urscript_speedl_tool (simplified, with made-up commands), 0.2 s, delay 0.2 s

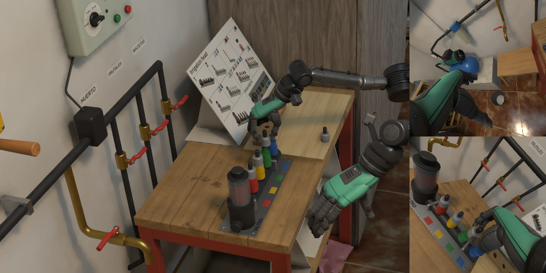R 57 1068 1629, -3 100 0, -100 -3 4, 19, tips 15 29 124, 24 64 126, 6 61 125, -10 43 56, -22 42 51. L 178 895 1039, 0 100 0, 99 0 15, 96, tips 15 12 123, 21 -106 124, 4 -106 125, -13 -107 122, -28 -104 102. Base. Camera 1970, -6 54 84, 99 11 0

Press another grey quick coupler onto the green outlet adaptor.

right: speedl(in_tool([-0.004, 0.002, 0.029, -0.03, 0.04, 0.00]), a=5)
right: rq_move(245)
right: set_thumb([0.000, 0.000, 0.000])
right: set_index([0.000, 0.000, 0.000])
right: set_middle([0.000, 0.000, 0.000])
right: set_ring([0.000, 0.000, 0.000])
right: set_little([0.000, 0.000, 0.000])
left: speedl(in_tool([0.000, 0.000, 0.000, 0.00, 0.00, 0.00]), a=5)
left: rq_move(0)
left: set_thumb([0.000, 0.000, 0.000])
left: set_index([0.000, 0.000, 0.000])
left: set_middle([0.000, 0.000, 0.000])
left: set_ring([0.000, 0.000, 0.000])
left: set_little([0.000, 0.000, 0.000])
set_base([0.000, 0.000, 0.00])
